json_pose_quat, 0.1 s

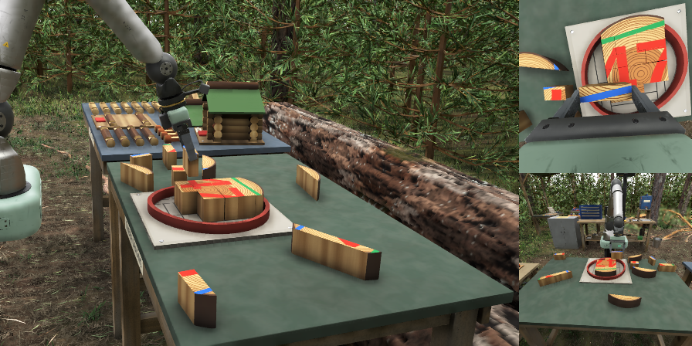R 506 69 150, 31 -2 -95, -8 -100 -1, 90. Base. Camera 170 -1289 497, 35 89 -28, 93 -36 4
{"arm": {"position": [0.506, 0.069, 0.150], "rotation": [0.002, 0.987, -0.038, 0.157], "gripper": 0.090}, "base": [0.000, 0.000, 0.000]}

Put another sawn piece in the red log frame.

{"arm": {"position": [0.473, 0.043, 0.148], "rotation": [0.001, 0.987, -0.021, 0.158], "gripper": 0.080}}
